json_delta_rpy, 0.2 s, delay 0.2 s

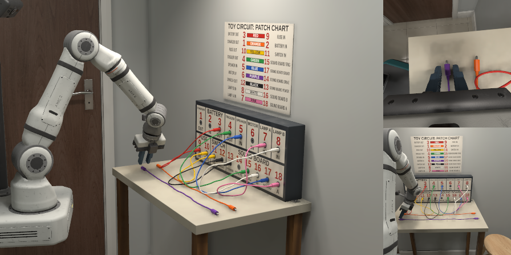R 436 266 41, -18 46 -87, 94 35 -1, 22. Base. Camera 327 -1771 592, 14 97 -20, 99 -14 1

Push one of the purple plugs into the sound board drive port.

{"arm": {"position": {"x": 0.6, "y": 0.6, "z": -6.4}}}
